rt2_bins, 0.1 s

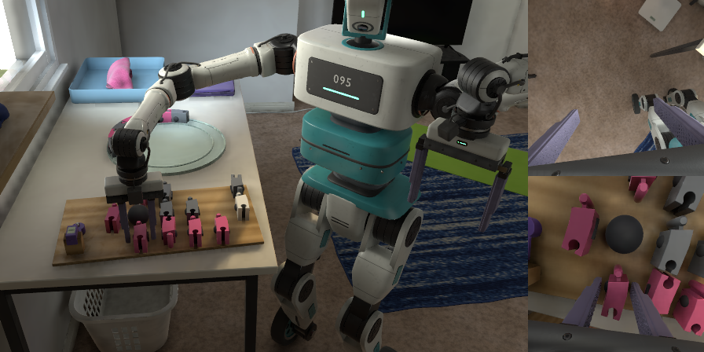R 572 -276 33, 0 0 -100, -81 59 0, 50. L 319 353 276, 0 0 -100, 0 -100 0, 128. Base. Camera 1151 555 821, -67 -52 -53, -63 78 3

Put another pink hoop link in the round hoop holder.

0 128 128 128 128 128 128 235 128 128 128 128 128 128 0 128 128 128
